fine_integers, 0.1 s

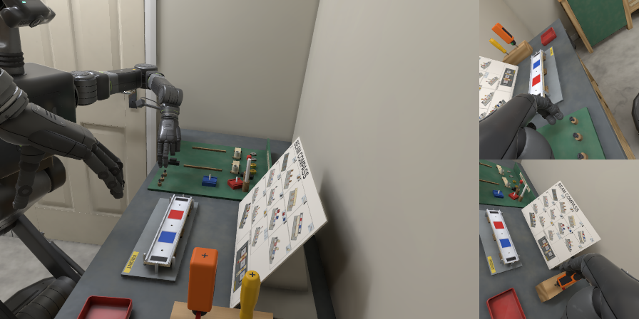R 519 -342 328, 0 0 -100, 63 78 0, 96, tips 15 -12 123, 21 106 124, 4 106 125, -13 107 122, -28 104 102. L 333 247 87, 0 -1 -100, -45 89 -1, 67, tips 15 -5 124, 24 -87 126, 6 -88 125, -10 -40 66, -21 -39 60. Base. Camera 846 -651 593, -23 87 -43, 94 31 11
51909,-34185,32795,-10503,-29564,0,9600,1494,-1206,12306,2111,10565,12424,395,10633,12532,-1255,10668,12163,-2815,10436,10223,33337,24650,8650,-7229,30549,-106,6735,1516,-519,12435,2354,-8724,12552,622,-8784,12528,-996,-4005,6595,-2109,-3886,5956,0,0,0

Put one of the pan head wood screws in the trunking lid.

51956,-34189,32775,-10501,-29558,-5,9600,1492,-1200,12307,2112,10562,12425,393,10631,12533,-1256,10666,12164,-2816,10434,10224,32884,26204,7869,-6430,30741,29,6801,1523,-528,12437,2353,-8741,12552,620,-8831,12530,-1002,-3995,6598,-2157,-3890,5989,2,-6,0
